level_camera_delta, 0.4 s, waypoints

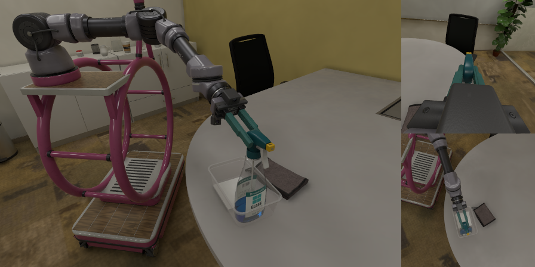R 103 268 411, 39 31 -87, -91 0 -41, 21. Camera 515, -3 51 86, 100 5 0

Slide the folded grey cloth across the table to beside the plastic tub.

R500458501500500500479
